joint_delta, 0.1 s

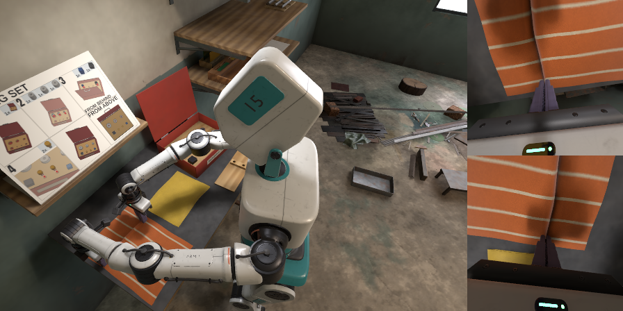R joints 85 -11 -108 35 -78 76 -26, 568 28 14, 0 1 -100, 95 -32 0, 2. L joints 83 13 -103 30 -81 78 -93, 638 231 14, 0 0 -100, -94 33 0, 3. Torso joints 370. Base. Camera 102 502 1039, 11 -67 -74, -98 -19 3

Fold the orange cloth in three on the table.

R496497499492499499495498 L495491501481501499490501 B500500500
